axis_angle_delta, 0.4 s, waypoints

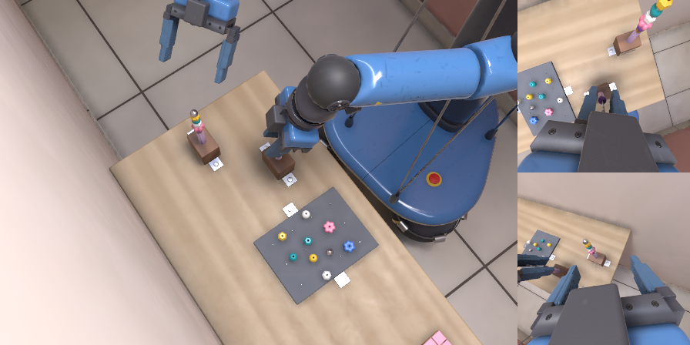R 587 -249 194, 62 30 -72, 43 -90 0, 94. L 559 -71 119, 29 -21 -93, -59 -81 0, 27. Base. Camera 795 181 1002, -19 -25 -95, -76 66 -2

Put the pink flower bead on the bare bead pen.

left position: -1.3 1.0 1.8; rotation: -0.31 -0.93 0.20 0.1
base: 0.0 0.0 0.0
